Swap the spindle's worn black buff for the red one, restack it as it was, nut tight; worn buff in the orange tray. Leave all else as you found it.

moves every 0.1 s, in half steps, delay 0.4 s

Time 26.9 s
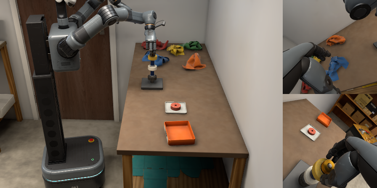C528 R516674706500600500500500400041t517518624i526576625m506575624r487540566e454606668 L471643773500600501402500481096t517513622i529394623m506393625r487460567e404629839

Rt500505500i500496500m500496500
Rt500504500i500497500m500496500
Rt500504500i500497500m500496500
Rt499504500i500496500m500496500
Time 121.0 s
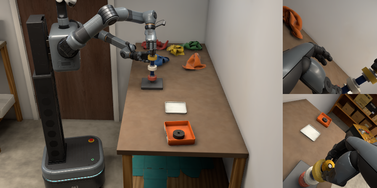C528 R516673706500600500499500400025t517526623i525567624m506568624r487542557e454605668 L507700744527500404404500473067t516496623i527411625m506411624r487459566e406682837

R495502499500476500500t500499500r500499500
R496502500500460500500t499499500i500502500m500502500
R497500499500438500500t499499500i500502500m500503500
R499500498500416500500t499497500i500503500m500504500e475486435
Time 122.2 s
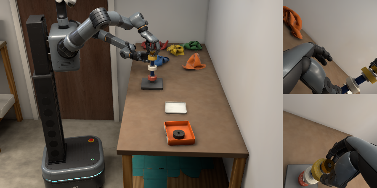C528 R516673706499600499586500449040t517518624i526575625m506574624r487540562e446604643 L507699743527500404404500473067t516496623i527411625m506411624r487459566e406682837

R502498499502408499500
R503498498502414499500
R503498498500418500500e515532491
R503498498500414500500e533548497
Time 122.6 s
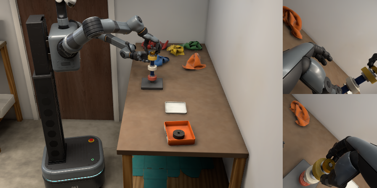C528 R515674706500600499598501522041t517518624i526575625m506576625r487541566e439611626 L507699743527501404404500473067t516496623i527411625m506411624r487459566e406682837

R503498498500410500500
R503498498501406502500
R501498502501402502500
R501498502501402502500
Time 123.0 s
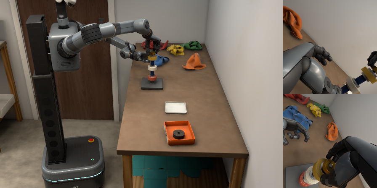C528 R515673706500600499563501578041t517518624i526575625m506576625r487541567e439618621 L507699743527501404404500473067t516496623i527411625m506411624r487459566e406682837

R501498502500404500500
R501500502500414500500e549518571
R501500502499432503500
R499498503499462503500
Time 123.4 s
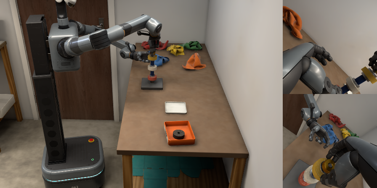C528 R516673705501600499497501600041t517518624i526575625m506576625r487541567e450626626 L507699743527501404404500473067t516496623i527411625m506411624r487459566e406682837

R498500501
R499500498498498501500
hold
R500500500500500500500
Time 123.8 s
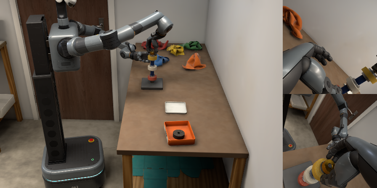C528 R516673705501600501439500579041t517518624i526575625m506576625r487541567e460630640 L507699743527500404404500473067t516496623i527411625m506411624r487459566e406682837

Rt500503500i500498500m500496500
Rt500505500i500495500m500494500
Rt500505500
Rt500505500i500495500m500494500
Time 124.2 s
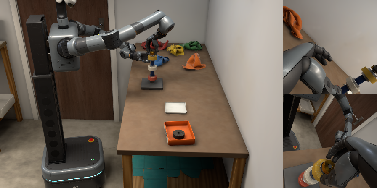C528 R516673705500600500434500575041t517518624i526575625m506576625r487541567e461631642 L507699743527501404404500473067t516496623i527411625m506411624r487459566e406682837

Rt500504500i500496500m500494500
Rt500504500i500496500m500499499
Rt500499500i500495500m500500499
Rt500507498i500497499m500495498r500500499
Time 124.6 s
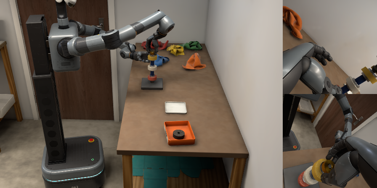C528 R516673705500600500434500575033t517522624i526572625m506571625r487541567e461631642 L507699743527500404404500473067t516496623i527411625m506411624r487459566e406682837

Rt501513497i500495499m500491498r500500497
R500500500t501516496i500494498m500490497
R500500500500504500500t501514496r500500497
R500500500500522500500i499493498r500500497
R499500498500544500500t501514497
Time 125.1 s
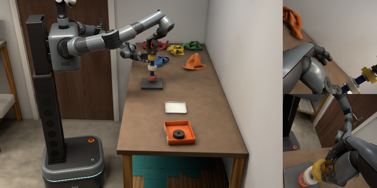C528 R516673705500600500434500575028t517524624i525568625m506569625r487541567e461631642 L507699743527500404404500473067t516496623i527411625m506411624r487459566e406682837

R499500498500568500500t501515496m500491497r500500497e461482442
R499500498500590500500r500500497
R499500498502598499500t502517496i499492498m500490497
R499500498503598501500t502519495m500489497r500501497e440472443
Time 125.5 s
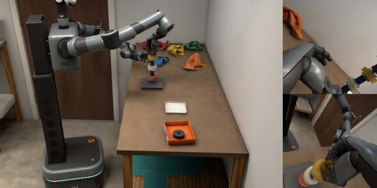C528 R516673706500600500440500580025t517526623i525568624m506567625r487541563e460630640 L507699743527500404404500473067t516496623i527411625m506411624r487459566e406682837

R499500498503594501500t503520494i499491497m500488496
R499502498502590499500i499491498
R500502500500588500500r500501499
R500502500500588500500
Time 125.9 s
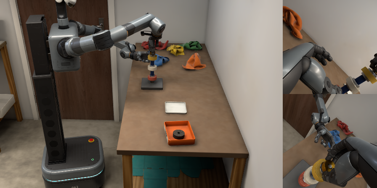C528 R516673706500600499498501600025t516526623i525567624m506568625r487541559e450626626 L507699743527500404404500473067t516496623i527411625m506411624r487459566e406682837

R498502501500590500500e491482505
R497502499500594500500
R499502498500598500500
R499502498500600500500e531472552
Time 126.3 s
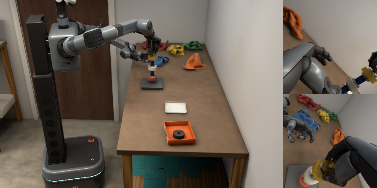C528 R516673706500600499562501578025t517527623i525568624m506568625r487542557e441621620 L507699744527500404404500473067t516496623i527411625m506411624r487459566e406682837

R499502498498600501500
R499502498498602501500e538468580
R499502498498602501500t501518495i499489497
R499502498498600501500
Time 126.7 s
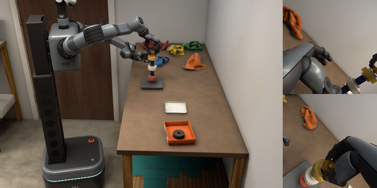C528 R516673706500600500598500518025t517527623i525568625m506568625r486542557e442618623 L507699743527500404404500473067t516496623i527411625m506411624r487459566e406682837

R499502498499598503500e532488588
R498502497499600503500e524488591
R496502498498592501500e510480594
R497502499498578501500t500520494m500490496e495472589
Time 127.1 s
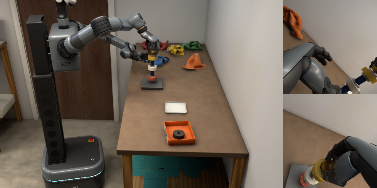C528 R516673706500600501583500445025t518527623i525568625m506568625r486542557e450611639 L507699744527500404404500473067t516496623i527411625m506411624r487459566e406682837

R497502499500556500500e492478568
R496502498500526500500
hold
R496502498501500502500
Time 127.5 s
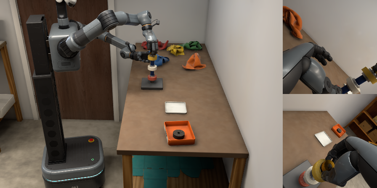C528 R516673706500600500525500403025t518526623i525567624m506567625r486542557e455608659 L507700744527500404404500473067t516496623i527411625m506411624r487459566e406682837

hold
hold
R495502499500494500500t500511498i500495499m500494499
R495502499500486500500t500501500i500499500m500499500
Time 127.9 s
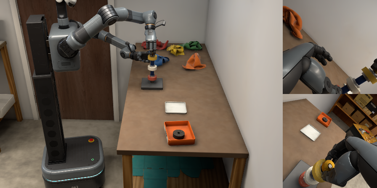C528 R516673706500600500499500400025t517526623i525567624m506567624r486542557e454605668 L507700743527500404404500473067t516496623i527411625m506411624r487459566e406682837

R496502500500472500500t500499500i500501500m500501500
R497502499500454500500t499499500i500502500m500502500
R497500499500430500500t499499500i500502500m500503500e479484450
R500500500500410500500t500498500i500502500m500503500
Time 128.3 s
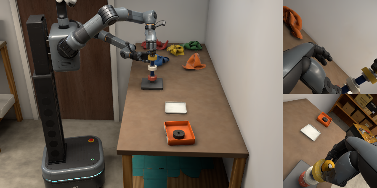C528 R516673706500600500500500400025t517526623i525567624m506567624r486542557e454605667 L507699743527500404404500473067t516496623i527411625m506411624r487459566e406682837

R498500501500402500500t500494500i501506500m500507500r500499503
R497498499500402500500t500495500r500498506e470504411
R499498498502400499500i500504500m500504500r500498507
R498500501502400499500r500499506e467524406
